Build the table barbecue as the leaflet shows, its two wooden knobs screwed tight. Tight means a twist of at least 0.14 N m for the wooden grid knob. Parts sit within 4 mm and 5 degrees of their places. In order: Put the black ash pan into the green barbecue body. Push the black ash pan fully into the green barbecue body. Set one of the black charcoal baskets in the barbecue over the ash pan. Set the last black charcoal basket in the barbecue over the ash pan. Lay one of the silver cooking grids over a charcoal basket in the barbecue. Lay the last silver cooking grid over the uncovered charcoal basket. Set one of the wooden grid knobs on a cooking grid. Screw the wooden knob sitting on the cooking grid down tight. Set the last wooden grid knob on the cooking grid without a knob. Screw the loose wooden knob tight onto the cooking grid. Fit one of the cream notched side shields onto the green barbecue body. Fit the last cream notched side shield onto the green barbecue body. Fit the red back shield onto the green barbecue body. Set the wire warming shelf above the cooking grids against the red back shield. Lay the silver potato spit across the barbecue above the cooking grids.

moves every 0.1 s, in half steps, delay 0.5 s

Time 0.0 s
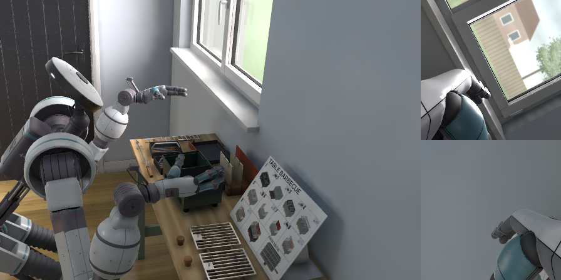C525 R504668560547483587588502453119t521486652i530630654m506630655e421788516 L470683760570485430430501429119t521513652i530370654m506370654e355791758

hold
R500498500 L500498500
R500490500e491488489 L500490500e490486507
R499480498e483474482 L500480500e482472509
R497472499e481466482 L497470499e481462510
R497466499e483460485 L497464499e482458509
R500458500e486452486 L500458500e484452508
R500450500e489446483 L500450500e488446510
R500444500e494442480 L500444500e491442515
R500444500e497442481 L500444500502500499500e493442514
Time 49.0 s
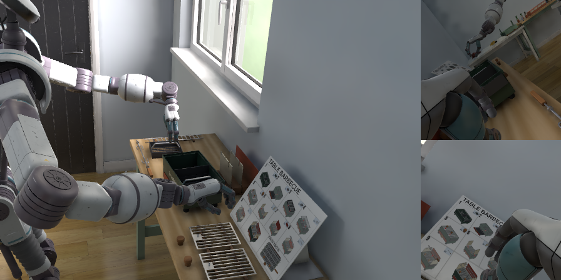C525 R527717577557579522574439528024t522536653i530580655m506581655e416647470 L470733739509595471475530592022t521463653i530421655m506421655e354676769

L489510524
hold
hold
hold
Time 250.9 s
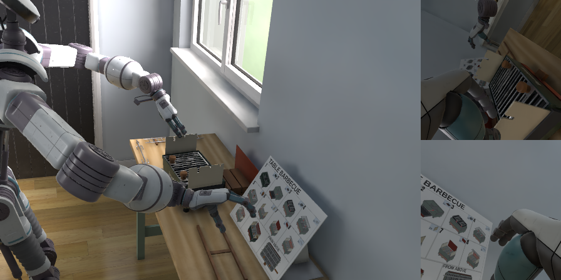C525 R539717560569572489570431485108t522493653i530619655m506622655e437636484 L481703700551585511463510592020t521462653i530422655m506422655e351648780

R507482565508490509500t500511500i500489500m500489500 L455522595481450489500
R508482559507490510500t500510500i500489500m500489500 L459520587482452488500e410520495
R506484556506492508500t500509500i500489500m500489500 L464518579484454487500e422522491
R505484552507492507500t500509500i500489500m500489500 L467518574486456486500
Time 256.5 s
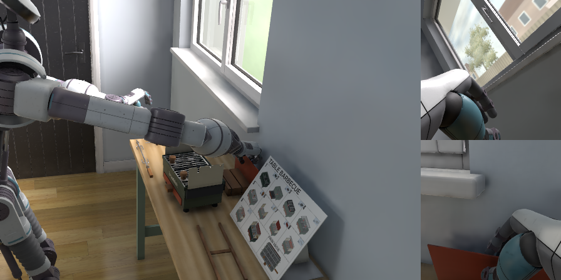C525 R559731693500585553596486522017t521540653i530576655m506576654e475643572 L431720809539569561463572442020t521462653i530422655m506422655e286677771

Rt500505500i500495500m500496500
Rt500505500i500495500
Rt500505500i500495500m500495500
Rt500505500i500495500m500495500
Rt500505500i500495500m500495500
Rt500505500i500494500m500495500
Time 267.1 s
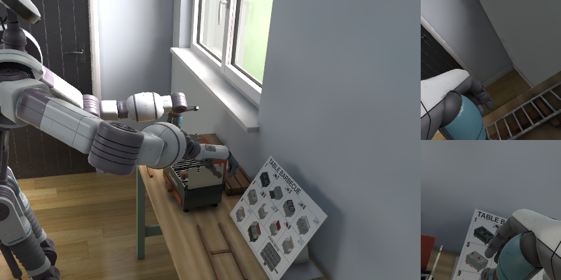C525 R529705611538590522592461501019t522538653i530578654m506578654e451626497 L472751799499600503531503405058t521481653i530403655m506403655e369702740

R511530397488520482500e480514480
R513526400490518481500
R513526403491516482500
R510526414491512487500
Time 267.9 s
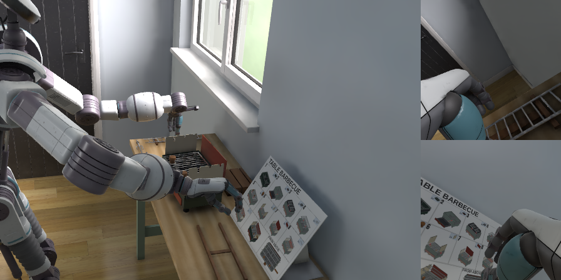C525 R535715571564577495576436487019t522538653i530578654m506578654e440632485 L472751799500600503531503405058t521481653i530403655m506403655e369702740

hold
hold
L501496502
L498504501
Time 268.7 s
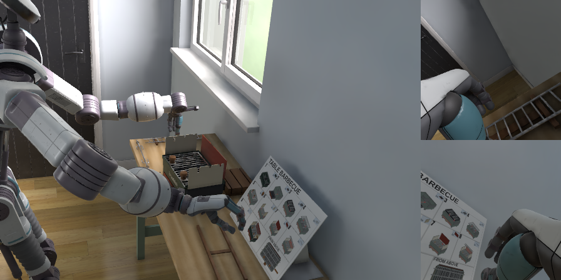C525 R538719552570570485568428485019t522538653i530578654m506578654e436634482 L472751799499600503531503405058t521481653i530403655m506403655e369702740

L500516500
hold
hold
Lt500498500i500502500m500502500
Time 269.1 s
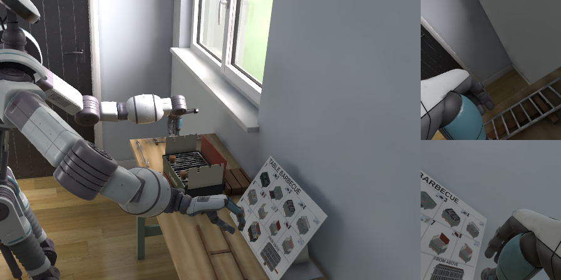C525 R537720552570570485568428485019t522538653i530578654m506578654e436634482 L472756798499600503531503405058t521481653i530403655m506403655e369703739

Lt500494500i500505500m500505500
Li500505500
Lt500501500i500505500m500505500
Li500505500m500505500
Lt500502500i500501500m500505500
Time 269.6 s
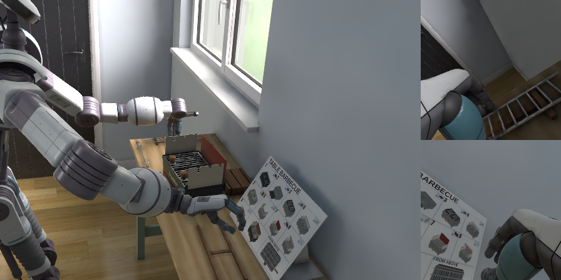C525 R538719551570570485568428485019t522538653i530578654m506578654e436634482 L472759798499600502531502405058t521481653i530403655m506403655e369704738

Lm500505500
Lt501498500i500502500m499500500
Lt501494499i500505499m500501499
Lt501490499i500507499m500502499
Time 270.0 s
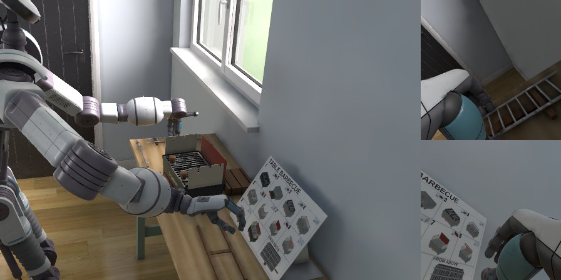C525 R538720551570570485568428485019t522538653i530578654m506578654e436634482 L472759798499600502531502405049t521477653i530408655m506408655e369704738

Li500506499m500503499
Lt500490499i500507499m500504499
L500498500
L500488500
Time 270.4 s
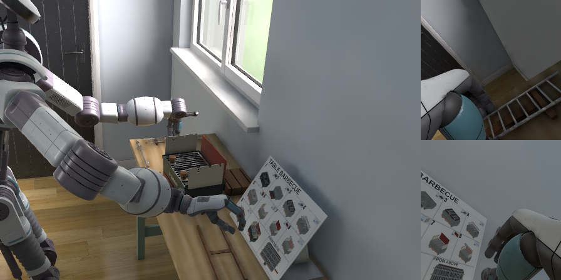C525 R538719551570570485568428485019t522538653i530578654m506578654e436634482 L472759798499600502531502405048t521479653i530411655m506411655e369704738

L500474500
L500462500
L500460500
L500476500
L500490500
hold
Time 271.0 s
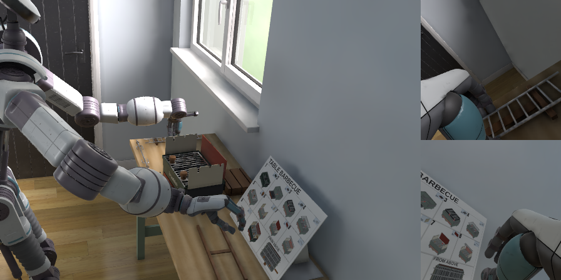C525 R538720551570570485568428485019t522538653i530578654m506578654e436634482 L472759798499600502531502405046t521478653i530412655m506412654e369704738

hold
L508482476500506500500
L512464449500512500500
L517446424500518500500e487508499
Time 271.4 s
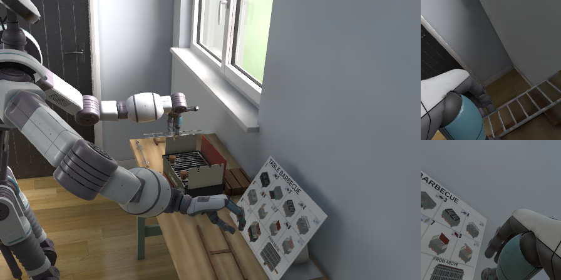C525 R538719551570570485568428485019t522538653i530578654m506578654e436634482 L471752798499600502531503405046t521478653i530412655m506412654e369703739

L519438413500524500500
L522434406500528500500
L523434404498532501500
L524434405498534501500
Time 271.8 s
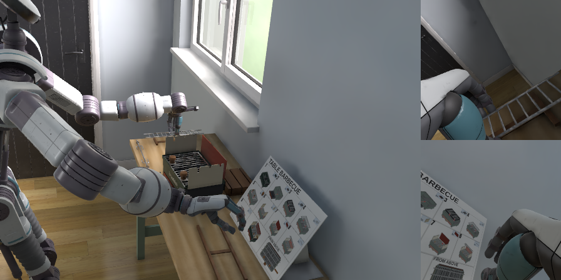C525 R538720552570570485568428485019t522538653i530578654m506578654e436634482 L472751797499600502530502405046t521478653i530412655m506412654e368703739

L524432405498534501500e504496502
L523432404498536501500e508492504
L521432405498538501500e511490502
L522432406498540501500e516490499
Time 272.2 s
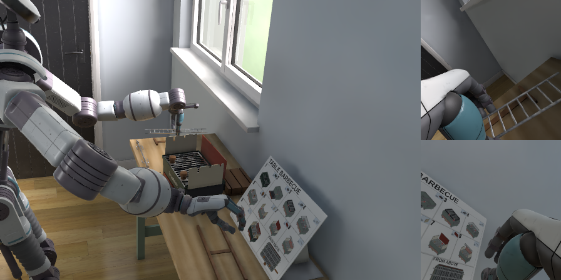C525 R538719551570570485568428485019t522538653i530578654m506578654e436634482 L476739780500600503514503401046t521478653i530412655m506412654e366705739

L524432405498540501500e521488498
L524434402498540501500e524488496
L526436401498540501500e529486493
L528440400498540501500e532486491
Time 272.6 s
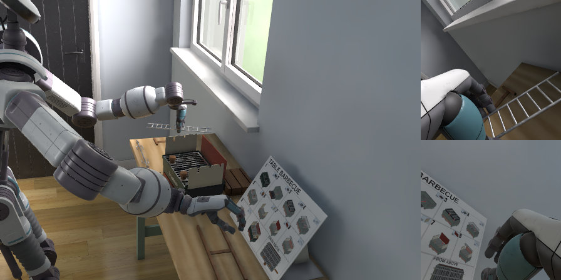C525 R538720551570570485568428485019t522538653i530578654m506578654e436634482 L480725760500600503490503401046t521478653i530412655m506412654e366705739

L525448397498540501500e533488485
L528458393497540499500e536490481
L531466391497540499500
L534478391498538501500
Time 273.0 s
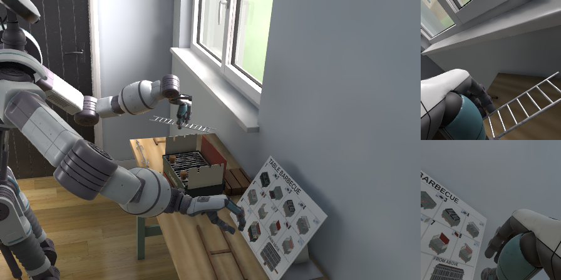C525 R538720551570570485568428485019t522538653i530578654m506578654e436634482 L484713743501600503466504406046t521478653i530412655m506412654e370703738

L536486388498536501500
L536498388497534499500
L537506389499534498500e532498462
L535514398499530498500e531498463
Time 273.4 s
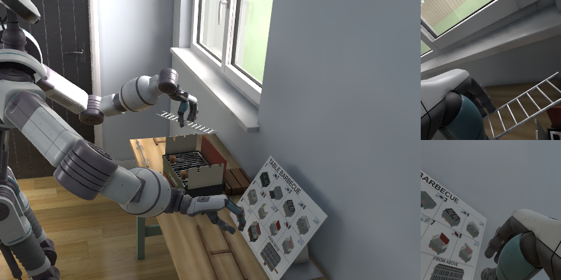C525 R538719551570570485568428485019t522538653i530578654m506578654e436634482 L490700719501600503438503422046t521478653i530412655m506412654e377700735

L535518405499526498500e530496466
L530526418498520501500e526486485
L526522435497516499500e522480497
L519518456499510498500e514488496
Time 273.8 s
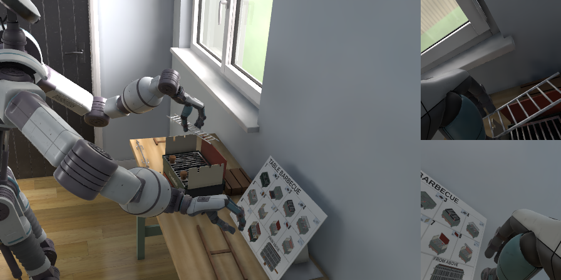C525 R538719551570570485568428485019t522538653i530578654m506578654e436634482 L497697696501600502419502441046t521478653i530412655m506412654e385699728

L513518472497506499500e506500491
R498500501 L507510486
hold
hold
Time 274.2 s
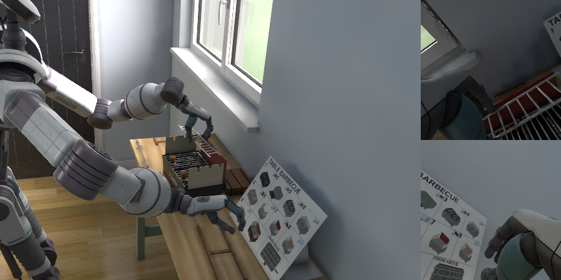C525 R537720551570570485568429485019t522538653i530578654m506578654e436634482 L503701678502600502410503456046t521478653i530412655m506412654e392698721

hold
hold
L501500502502502496500
L502502503503502493500
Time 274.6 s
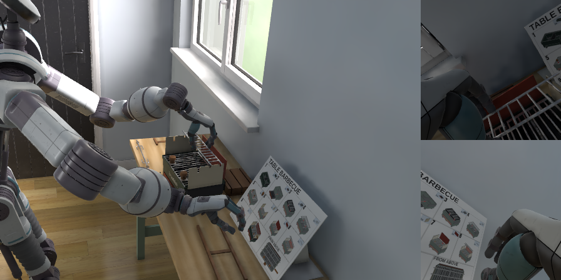C525 R538719551570570485568428485019t522538653i530578654m506578654e436634482 L507704669502600501407502462046t521478653i530412655m506412654e394696720

L502506503503500493500
L501508502501500494500
L500510500502500496500
L500512500
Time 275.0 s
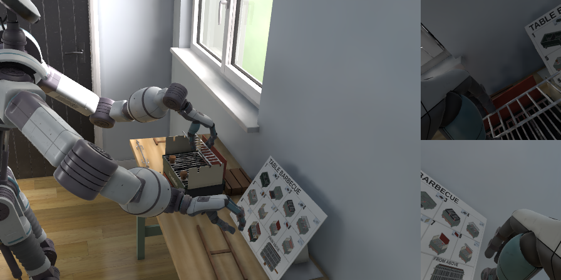C525 R538719552570570485568428485019t522538653i530578654m506578654e436634482 L507705669502600501407502462046t521478653i530412655m506412654e394696720

L500512500
L501510502
L501510502
L500510500
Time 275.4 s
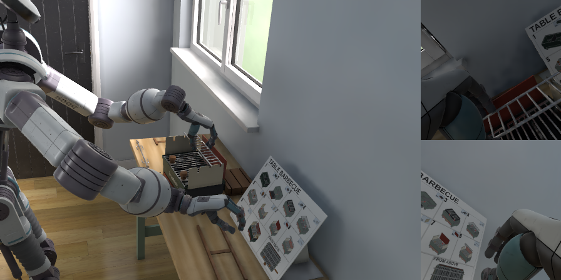C525 R538719552570570485568428485019t522538653i530578654m506578654e436634482 L508706669507600502407507463046t521478653i530412655m506412654e392698721

hold
hold
hold
hold
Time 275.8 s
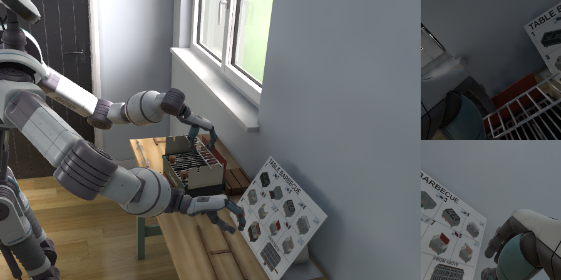C525 R538719551570570485568428485019t522538653i530578654m506578654e436634482 L508709669507600503407508463046t521478653i530412655m506412654e391699721

hold
Lt500495500i500503500m500502500
Lt499500500i500501500m500501500
Lt500501500i500499500m500499500
hold
Lt500501500i500499500m500498500
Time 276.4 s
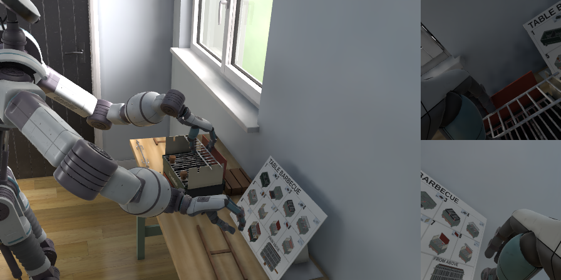C525 R537719551570570485568428485019t522538653i530578654m506578654e436634482 L508710669507600503407508463046t521478653i530412655m506412654e391699721

Li500498500
Lt500502500i500497500m500496500
Li500498500m500496500
Lm500495500
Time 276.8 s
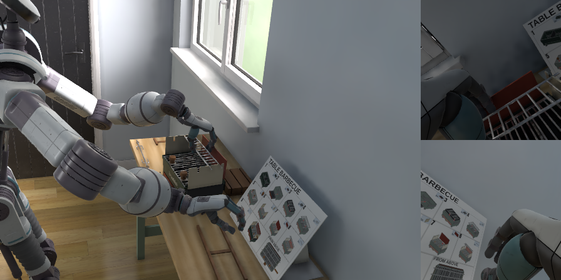C525 R537719551570570485568428485019t522538653i530578654m506578654e436634482 L508710669507600503407508463048t521480653i530411655m506411655e391699721

Lt500499500
Lt500498500m500496500
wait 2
R483504521499498503500t500497500i500503500m500503500 L503474501m500497501
R462508544501496504500 L499446506
R445510565500496507500i500502500 L483426521502498499500t500499500i500498500m500498501
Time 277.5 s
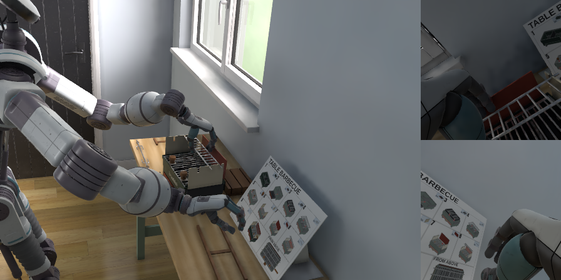C525 R537719551570570485568428485019t522538653i530578654m506578654e436634482 L508709669507600503408508463052t521480653i530408655m506408654e391699721

R434514575499494510500e523508523 L460432541503494498500m500499500e493480536
R428514583499494510500e528508527 L441450560504492495500t501499500i500498500m500501500e470492553
R429512585499492510500e529510529 L430468575506490494500e449500560
R429514585499492513500e529514533 L425490583508488494500e435510562
R430512582499492513500e530514535 L426496585510488493500t500499500e428510562
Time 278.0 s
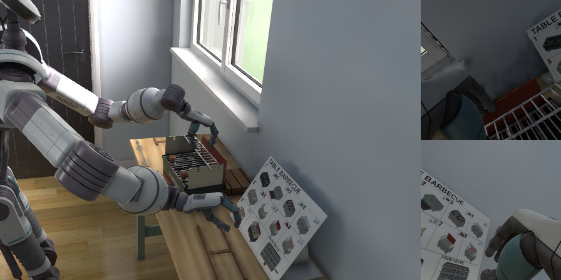C525 R534720556569571486569430486023t521536653i530580654m506580654e437635483 L508704669508600503408508463053t521480653i530408655m506405655e393697721

R427514582500492514500e534516540 L428506583510486493500e423510561
R428514583500492514500e534518545 L428510583509486492500e418508557
R431512584498492516500e535518549 L429510585509486492500e414504555
R430516582498490516500e534520552 L429514585510486493500e410504552
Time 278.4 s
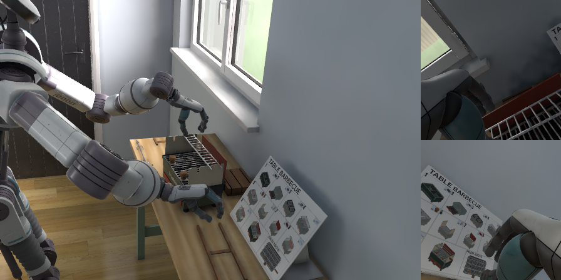C525 R519723572565575489575434489025t521535653i530580654m506581654e442637488 L497693681511599507410513458053t521479653i530406655m506406655e387696731

R430514582499490517500e536520555 L429514585512484492500e410500550
R430516582499490517500e537522560 L429514585513484491500e408496549
R430514582498490516500e536526565 L430514582512484490500e405492546
R430514582498490516500e534526569 L430514582511484491500e403488542
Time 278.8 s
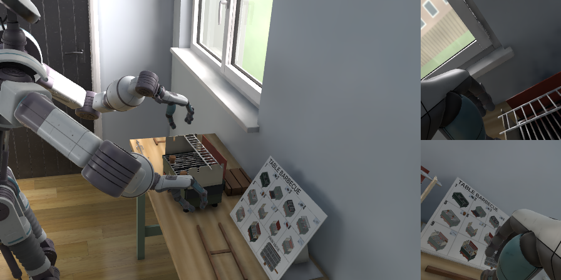C525 R503727591557582492582443494025t521535653i530580654m506581654e448640496 L481694701517597515416522450052t521478653i530406655m506406655e371698743

R431514584499490517500e531526573 L431514584511484491500e403484538
R435512586499490517500e531526576 L431514584512482490500e402480536
R436514588499490517500e530530581 L431516584512482490500e402476533
R437514590499490517500e526530586 L431514584512484490500e403470531
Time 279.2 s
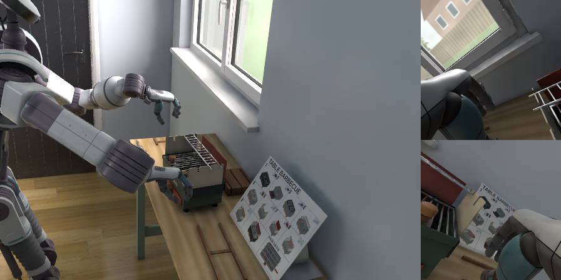C525 R488730609548588495588452501025t521535653i530580654m506581654e456645508 L467696719521595525424532444052t521478653i530406655m506406655e351698754

R441516592499490517500e522530588 L431514584512484490500e404464530
R445514594501490516500e519528591 L431514584511484491500e408458527
R446516596500490514500e515528591 L431514584511484491500e410454523
R449514596500490514500e510526592 L432514583512484490500e414448523
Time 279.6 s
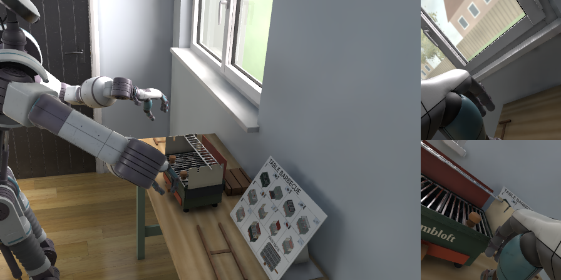C525 R473733626537593498593463508025t521535653i530580654m506581654e463650523 L452699737525590535434542438052t521478653i530406655m506406655e331695763

R450514598498490516500e507526591 L432514583512484490500e419442520
R452516599498490516500e503526592 L431516584512484492500e424440519
R455514599500490514500e499524589 L432514586511484491500e430434517
R456514601502492513500e496524589 L434514585511486491500e437428517
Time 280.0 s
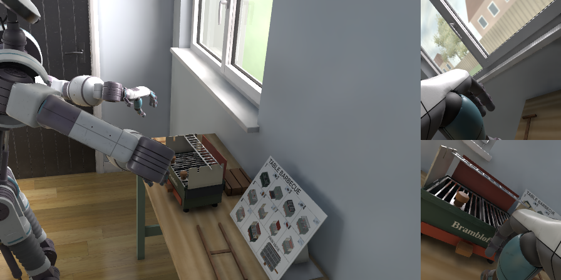C525 R460736646526596500595474514025t521535653i530580654m506581654e468657541 L438702755527585545445551434052t521478653i530406655m506406655e310688769

R462518602502492513500e492524589 L432514583509486492500
R470518604502492513500e488522587 L431512584509486492500
R483518605500492512500e486516581 L434512582507488493500
R495520601499494510500e486512576 L437514580508490494500
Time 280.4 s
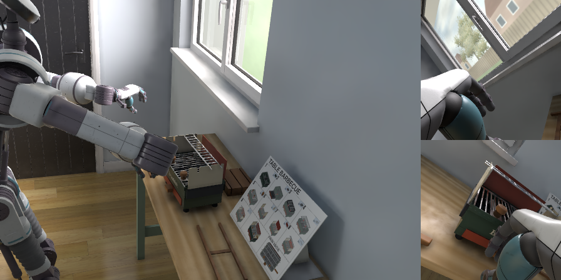C525 R450740666516599500596484521025t521535653i530580654m506581654e469662561 L424705773527579554456560433052t521478653i530406655m506406655e293676773

R511520589501494509500e488506561 L445512572507490496500
R522518574503496508500e491504544 L451510561505492497500
R529514555503496505500 L462506547503494498500
R527510537 L471504536503496498500
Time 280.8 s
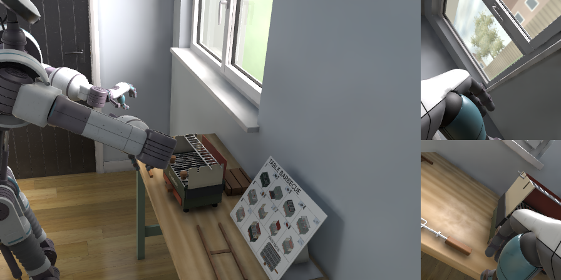C525 R443743685508600500596492526025t521535653i530580654m506581654e468667579 L411707789527575561466567434052t521478653i530406655m506406655e281660777

R517506518501498502500 L484502520
hold
hold
hold
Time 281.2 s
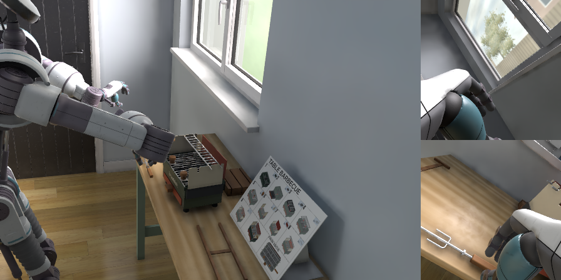C525 R444747705500600500595500530025t521535653i530580654m506581654e465669593 L398710806525570566473571435052t521478653i530406655m506406655e276645780

R503516498
R505532497502502499500
R502542496e492516498 L500502500
R501538497e494512502
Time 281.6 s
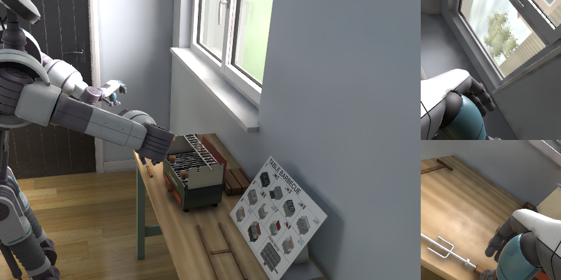C525 R447748709499600500595501531025t521535653i530580654m506581654e464669596 L395710809525569567475572435052t521478653i530406655m506406655e275639780

R502530499
R499526498
R500512500
hold
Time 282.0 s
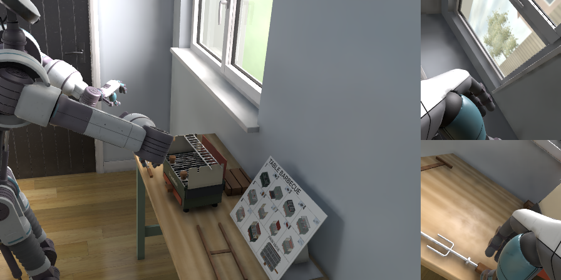C525 R447753708499600501595500530025t521535653i530580654m506581654e464671595 L395710809525569567475572435052t521478653i530406655m506406655e275639780

hold
hold
Rt500503500i500497500m500497500
Rt500504500i500496500m500496500
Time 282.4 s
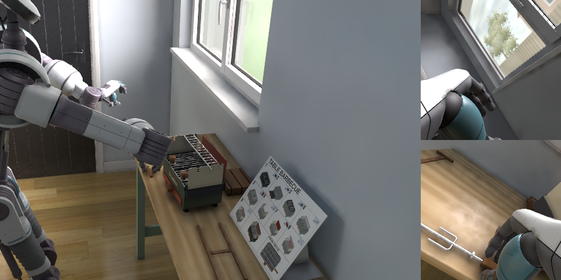C525 R447759708500600501595500530025t521535653i530580654m506581654e462673596 L395710809525569568475572435052t521478653i530406655m506406655e275640780

Ri500495500m500496500
Rt500503500i500495500m500496500
Rt500503500i500495500m500496500
Rt500503500i500495500m500496500
Rt500498500i500501500m500495500
Rt500505499i500496499m500499500
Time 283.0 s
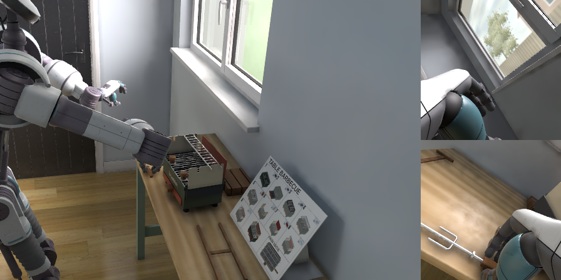C525 R447759708500600501595500530020t522538653i530578655m506578654e462674596 L395710809525569568475572435052t521478653i530406655m506406655e275639780

Rt501516495i500490496m500497498
Rt503526491i499484494m500494497
Rt503527490i499483493m500492496
Ri499482493
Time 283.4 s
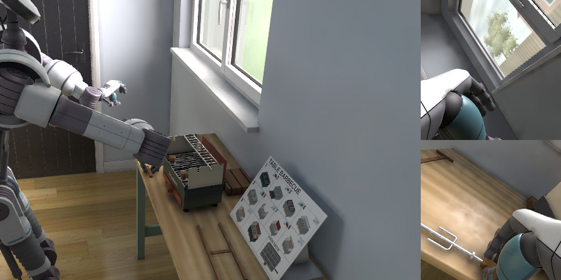C525 R447759708500600501595500530014t522540653i530573655m506574654e462674596 L395710809525569568475572435052t521478653i530406655m506406655e275639780

R500492500i500482493
R500480500503500501500m501492496
R502466499
R501458497504500502500e511480488
